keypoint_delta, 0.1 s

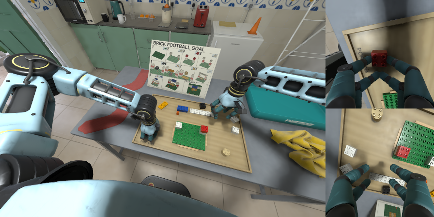R 281 433 300, -1 100 -6, -100 -2 -4, 43, tips 19 -30 131, 19 30 131, -19 29 131, -19 -30 131. L -57 516 232, 0 100 -1, 42 0 91, 25, tips 19 20 130, 19 -22 131, -19 -6 126, -19 5 126. Base. Camera 546, 0 79 61, 100 0 0

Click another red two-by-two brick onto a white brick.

R500500500505500500496500500t500499500i500501500m500500500r500500500 L500500500493500486506500513t500484495i500526490m500509496r500491496 B500500500
